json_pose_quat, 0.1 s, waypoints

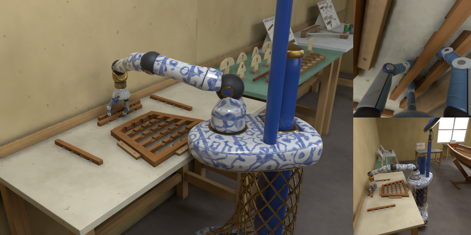R 485 -450 15, 1 0 -100, 68 -74 1, 68, tips 0 -4 145, 54 29 147, -54 28 146. Base. Camera 472 1311 791, -14 -90 -42, -99 16 -1
{"arm": {"position": [0.485, -0.450, 0.015], "rotation": [0.003, 0.932, 0.362, 0.003], "gripper": 0.068, "thumb": [0.000, -0.004, 0.145], "index": [0.054, 0.029, 0.147], "middle": [-0.054, 0.028, 0.146]}, "base": [0.000, 0.000, 0.000]}

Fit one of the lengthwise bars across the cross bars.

{"arm": {"position": [0.485, -0.450, 0.035], "rotation": [0.005, 0.932, 0.363, 0.001], "gripper": 0.054, "thumb": [0.000, 0.005, 0.141], "index": [0.048, 0.018, 0.147], "middle": [-0.050, 0.019, 0.145]}, "base": [0.000, -0.001, 0.000]}
